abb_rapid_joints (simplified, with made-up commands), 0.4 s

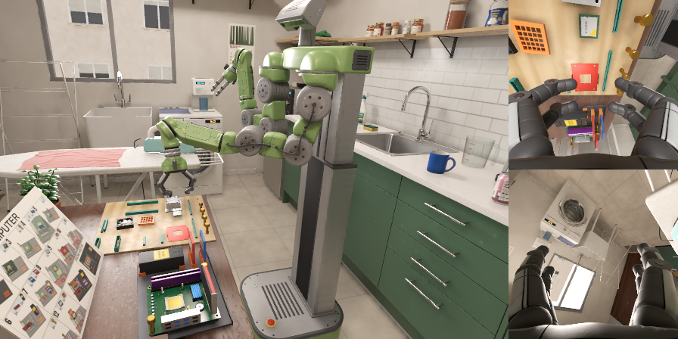R joints 72 -6 88 85 116 153 -4, 222 -633 1236, 24 -75 -62, 74 56 -39, 126, tips 18 -74 147, 18 74 147, -18 74 147, -18 -74 147. L joints -26 12 71 17 45 -142 81, 523 27 884, -8 23 -97, -100 -4 7, 51, tips 18 37 139, 18 -29 131, -18 -30 131, -18 30 131. Torso joints 672. Base. Camera 565 1117 1381, -28 -90 -34, -96 28 4
T_ROB_R: MoveAbsJ [72.2,-6.3,88.4,84.5,115.7,153.1,-3.9], v10, fine, tool0;
T_ROB_R: g_MoveTo 126.1;
T_ROB_R: Set_thumb [18.4,-73.9,146.6];
T_ROB_R: Set_index [18.4,74.1,147.0];
T_ROB_R: Set_middle [-18.4,73.7,146.7];
T_ROB_R: Set_ring [-18.4,-73.7,146.7];
T_ROB_L: MoveAbsJ [-26.1,12.4,71.0,16.9,45.2,-142.0,80.7], v10, fine, tool0;
T_ROB_L: g_MoveTo 50.6;
T_ROB_L: Set_thumb [18.3,37.5,138.9];
T_ROB_L: Set_index [18.4,-29.1,130.9];
T_ROB_L: Set_middle [-18.4,-30.1,130.8];
T_ROB_L: Set_ring [-18.4,30.4,130.8];
Set_torso [672.2];
Set_base [0.0,0.0,0.0];

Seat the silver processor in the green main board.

T_ROB_R: MoveAbsJ [72.3,-6.5,88.7,84.5,115.6,153.3,-4.0], v10, fine, tool0;
T_ROB_R: Set_thumb [18.4,-73.8,146.7];
T_ROB_R: Set_index [18.4,74.0,147.0];
T_ROB_R: Set_middle [-18.4,73.6,146.7];
T_ROB_R: Set_ring [-18.4,-73.6,146.7];
T_ROB_L: MoveAbsJ [-31.2,24.1,50.7,16.3,36.3,-129.2,77.7], v300, fine, tool0;
T_ROB_L: g_MoveTo 42.2;
T_ROB_L: Set_thumb [18.3,35.8,136.0];
T_ROB_L: Set_index [18.4,-27.6,130.9];
T_ROB_L: Set_middle [-18.4,-27.4,130.9];
T_ROB_L: Set_ring [-18.4,27.9,130.6];
Set_base [0.1,0.0,0.0];
